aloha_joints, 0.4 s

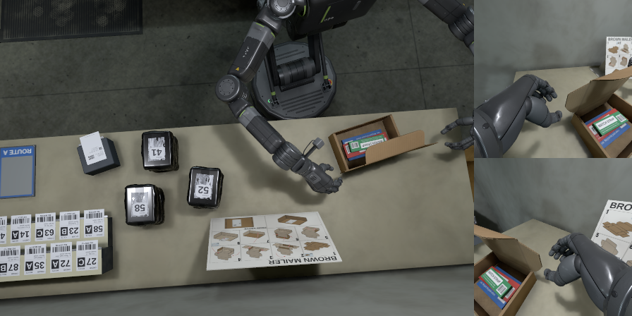R joints 74 49 -55 77 100 -53 19, 625 -211 185, 0 67 -74, 98 15 13, 30, tips 15 24 124, 21 69 125, 4 70 125, -12 70 122, -28 72 110. L joints 66 44 -40 78 90 -60 20, 623 209 186, 0 -67 -74, -98 15 -14, 30, tips 15 -25 124, 21 -69 125, 4 -70 125, -13 -70 122, -27 -71 109. Torso joints 266. Base. Camera 640 -563 1339, -15 4 -99, 30 95 0
[1.155, 0.775, -0.694, 1.367, 1.566, -1.050, 0.358, 0.31, 0.015, -0.025, 0.124, 0.021, -0.069, 0.125, 0.004, -0.070, 0.125, -0.013, -0.070, 0.122, -0.027, -0.071, 0.109, 1.292, 0.857, -0.961, 1.351, 1.741, -0.917, 0.332, 0.31, 0.015, 0.024, 0.124, 0.021, 0.069, 0.125, 0.004, 0.070, 0.125, -0.012, 0.070, 0.122, -0.028, 0.072, 0.110, 0.266, 0.000, 0.000, 0.000]

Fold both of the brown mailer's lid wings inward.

[1.148, 0.742, -0.718, 1.402, 1.511, -1.020, 0.421, 0.26, 0.015, -0.027, 0.124, 0.021, -0.067, 0.125, 0.004, -0.067, 0.125, -0.012, -0.066, 0.122, -0.027, -0.070, 0.109, 1.288, 0.824, -0.982, 1.381, 1.685, -0.881, 0.398, 0.27, 0.015, 0.026, 0.124, 0.021, 0.067, 0.125, 0.004, 0.068, 0.125, -0.013, 0.067, 0.122, -0.028, 0.069, 0.110, 0.266, 0.000, 0.000, 0.000]
